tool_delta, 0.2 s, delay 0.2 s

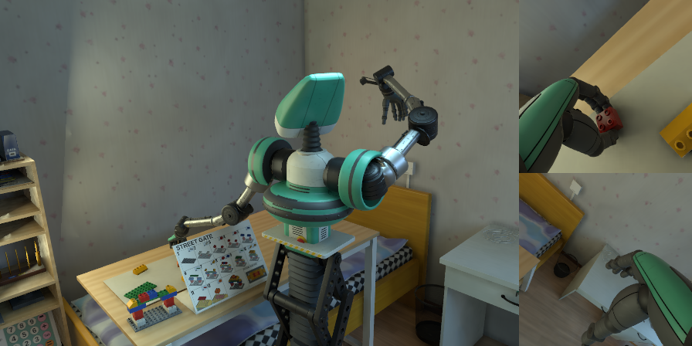R 547 296 1771, 0 100 0, 70 0 72, 96, tips 15 -12 123, 21 106 124, 4 106 125, -13 107 122, -28 104 102. L -435 949 1913, 2 100 0, 55 -1 -83, 26, tips 15 -28 124, 23 -69 125, 7 -69 125, -10 -40 59, -21 -40 53. Base. Camera 971, -1 27 96, 100 4 0

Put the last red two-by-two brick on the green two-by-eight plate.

R500500500t500500500 L500500478500500500485t503472490i498515496m499515494r500499498l500499497 B500500500
